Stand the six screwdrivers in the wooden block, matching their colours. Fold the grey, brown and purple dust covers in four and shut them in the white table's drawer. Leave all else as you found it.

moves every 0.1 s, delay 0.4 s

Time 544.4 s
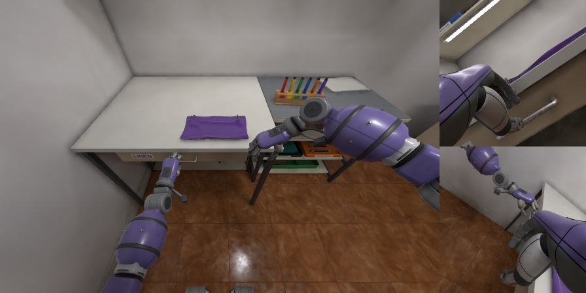C548 R542607334500600500400500500040t515519624i521575625m504574625r488575622e606555276 L455642352501569572500572431023t514472624i524434625m506434625r490460566e449605231 E500549

hold
L500501501
L500502502
L500503504
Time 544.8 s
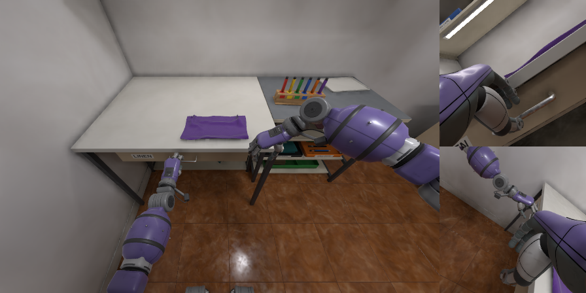C548 R542607334500600500400500500040t515519624i521575625m504574625r488575622e606555276 L455644354500570572500572430023t514472624i524434625m506434625r490460566e449605233 E500549

L500504504
L500504504
L500504504
L500504504
L500504504
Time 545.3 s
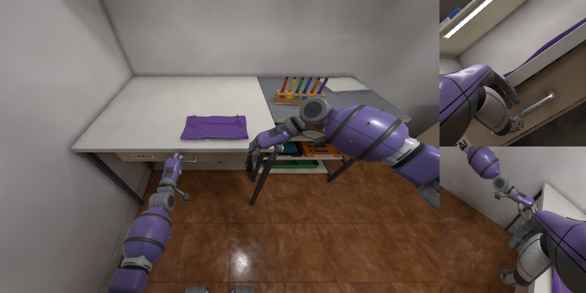C548 R542607334500600500400500500040t515519624i521575625m504574625r488575622e606555276 L455645355500570572500572430023t514472624i524434625m506434625r490460566e449605234 E500549

L500504504
L500504504
L500504504
L500504504
